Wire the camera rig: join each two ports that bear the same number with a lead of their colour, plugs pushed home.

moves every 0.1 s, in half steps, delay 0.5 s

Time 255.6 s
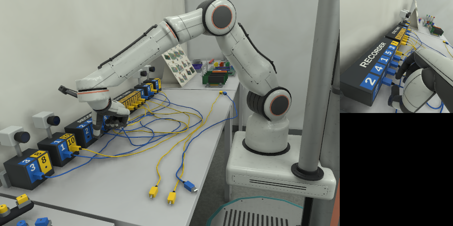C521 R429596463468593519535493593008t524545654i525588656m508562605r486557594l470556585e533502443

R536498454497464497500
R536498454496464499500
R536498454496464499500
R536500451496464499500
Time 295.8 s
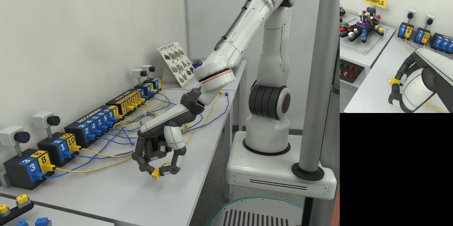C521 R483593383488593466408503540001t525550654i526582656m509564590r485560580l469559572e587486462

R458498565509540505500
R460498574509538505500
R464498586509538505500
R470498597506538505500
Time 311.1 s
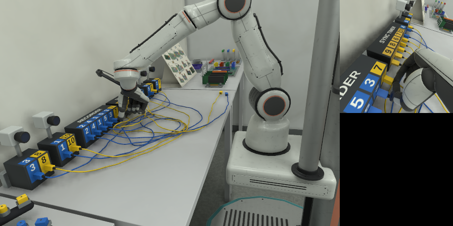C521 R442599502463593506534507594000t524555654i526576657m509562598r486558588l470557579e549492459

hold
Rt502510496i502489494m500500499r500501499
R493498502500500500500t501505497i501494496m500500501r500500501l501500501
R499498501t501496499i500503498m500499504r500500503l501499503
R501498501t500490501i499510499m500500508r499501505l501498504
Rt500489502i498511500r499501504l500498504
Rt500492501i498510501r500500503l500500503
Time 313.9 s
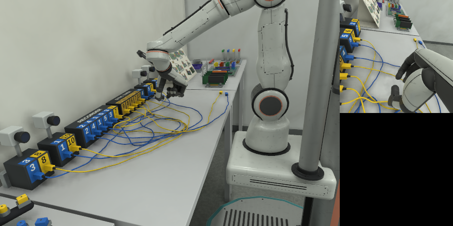C521 R490588525471593522572506569008t524546655i525588657m509562605r486557594l470556585e577486458

R597500557501532496500
R597502557504532496500
R597502557504532496500
R597502557504530496500
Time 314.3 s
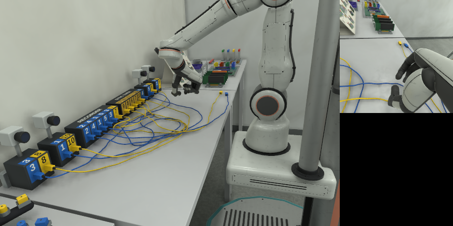C521 R511589537477593528585505552008t524546655i525588657m509562605r486557594l470556585e583486456

R597504557503530494500
R598510556501532496500
R595518556503530497500
R589532553504528496500
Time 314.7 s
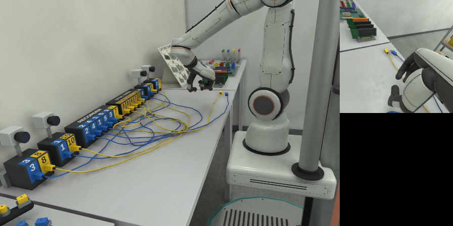C521 R532589549485593533595503532008t524546655i525588657m509562605r486557594l470556585e584486455

R583542548504526496500
R567542536503520497500
R550534526503516497500
R526520513
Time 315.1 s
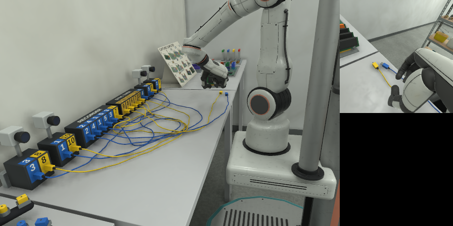C521 R553590562494593535599502511008t524546655i525588657m509562605r486557594l470556585e581486458

hold
hold
hold
R501500501
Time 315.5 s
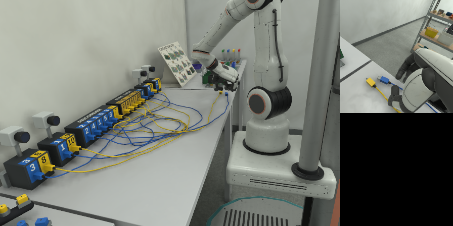C521 R569599571501593537600501495008t524546655i525588657m509562605r486557594l470556585e577487466

hold
R502502507
R501510520500502500500
R502518528
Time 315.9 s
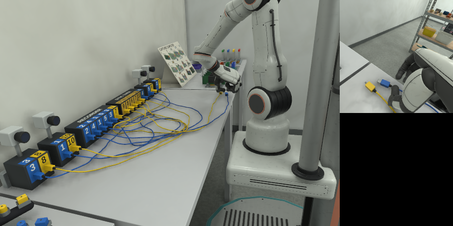C521 R571600572503593538600500492008t524546655i525588657m509562605r486557594l470556585e576487469

R503526530500502500500
R501526523500502500500
R501526511
R501518501
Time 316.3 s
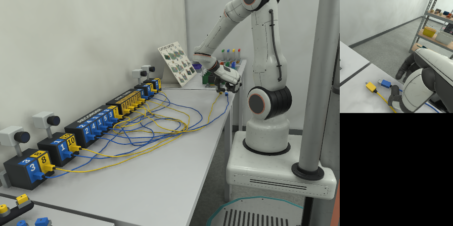C521 R571601573503593538600500492008t524546655i525588657m509562605r486557594l470556585e575487470

hold
Ri500499500
hold
hold
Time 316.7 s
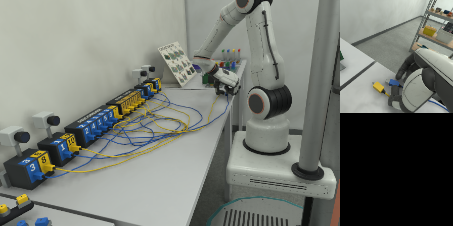C521 R572606579504593537600500490008t524546655i525588657m509562605r486557594l470556585e572489478

Rt500504500i501495500
hold
Rt500504500i501495500
Rt499503500i500495500
Rt500501499i500497498r500500499l500500499
Rt500506497i501493496m500500496r500500496l500500496
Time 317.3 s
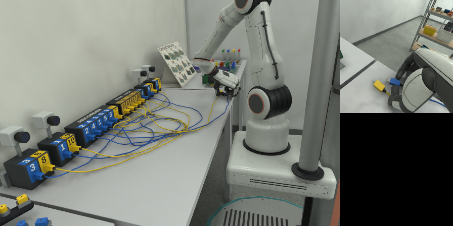C521 R572608579504593537600500490008t524546655i525588657m509562605r486557594l470556585e571490479

Rt501509496i502490495l501500496
Rt500506498i501493498m500500495r500500496l501501496
Rt500503499i500496499m500500495r500500496l501501496
Rt500504499r500501496
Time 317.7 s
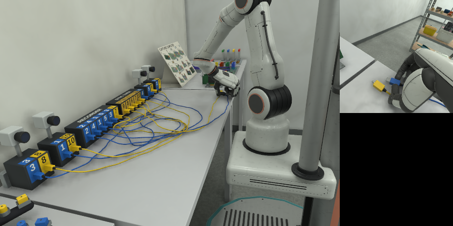C521 R572608579504593537600500490002t525549655i526583657m509562605r486557594l470556585e572490479

Ri501495498m500500496r500501496l500501497
Ri501496498m500500496r500501496l500501497
Rt500505498i501495497m500500496r500501496l500501497
R497488500t501506498i501494497m500500496l500501497
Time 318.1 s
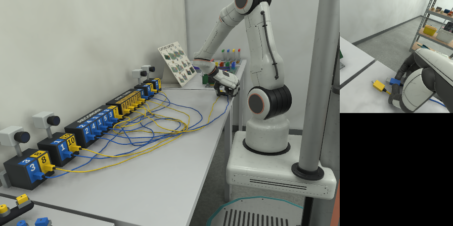C521 R572608579504593537600500490001t525550654i526581657m509562601r486557589l470556581e571490479

R493468502m500501496r499501497
R482444508500496500500r499502498l500501498
R467430513500490500500m500501498
R447440520500482500500r500502499
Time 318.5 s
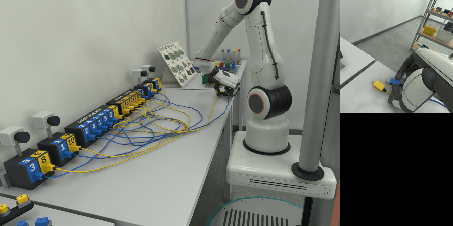C521 R572608579504593537600500490001t524549654i526581657m509562595r486558584l470558576e571490479

R432464528500472500500t500507497i501493497
R424486531500466500500t501509497i502492496
R424498531500464500500t501510496i502490495
R424500531501462501500t501511496i502489495
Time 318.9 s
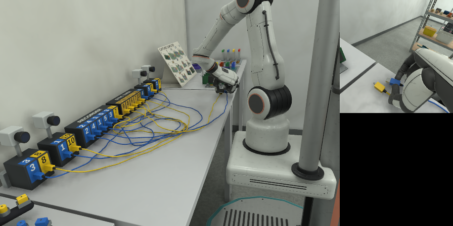C521 R570602580503593537600500492002t524549654i526581657m509563590r486559580l469559573e572489476

R424500531501462501500t502512495i502488494
R422498533501462501500i502487493
R422500533501464501500
R422500533501462501500t502513494
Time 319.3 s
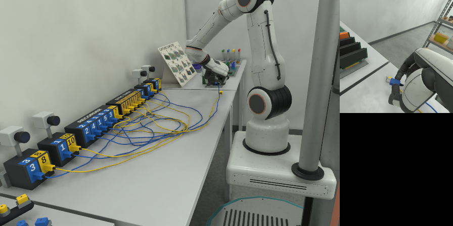C521 R556593585497593537599499510002t524550654i526581657m509564589r486561580l469559572e572489475

R424500531501462501500
R424498531503462503500
R424498531500464503500
R422498533500464503500
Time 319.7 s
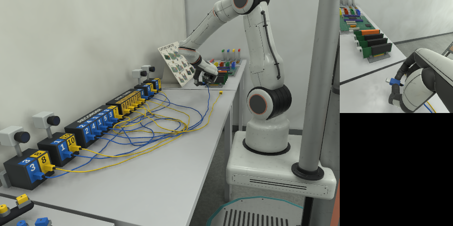C521 R539593592488593534593499537001t524550654i526581657m509564589r486561580l469559572e569490477

R424500534501462501500
R422502533503462503500
R420504533503464503500
R418508534501466501500
